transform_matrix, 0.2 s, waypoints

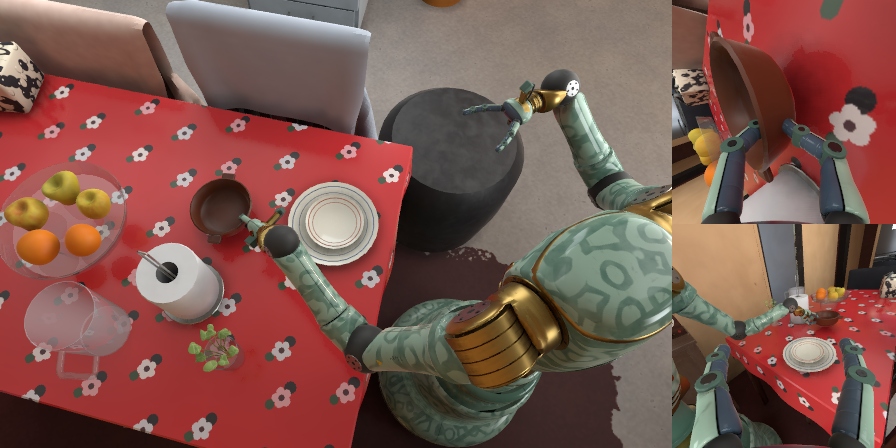R 350 -86 264, 4 100 -7, 100 -5 -9, 83, tips 0 -50 96, 0 49 97. L 509 365 58, 72 22 -66, -64 -19 -75, 1, tips 0 3 94, 0 -9 97. Camera 80 382 959, 33 -19 -92, -52 -85 -1
right matrix: 0.089 0.995 0.042 0.350 0.067 -0.048 0.997 -0.086 0.994 -0.086 -0.071 0.264; gripper: 0.083; thumb: 0.000 -0.050 0.096; index: 0.000 0.049 0.097
left matrix: 0.286 -0.637 0.716 0.509 -0.958 -0.186 0.217 0.365 -0.005 -0.748 -0.663 0.058; gripper: 0.001; thumb: 0.000 0.003 0.094; index: 0.000 -0.009 0.097

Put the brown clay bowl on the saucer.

right matrix: 0.088 0.995 0.042 0.350 0.066 -0.048 0.997 -0.086 0.994 -0.085 -0.070 0.264
left matrix: 0.193 -0.641 0.743 0.486 -0.981 -0.108 0.161 0.341 -0.024 -0.760 -0.650 0.068; gripper: 0.000; thumb: 0.000 -0.020 0.076; index: 0.000 0.027 0.057
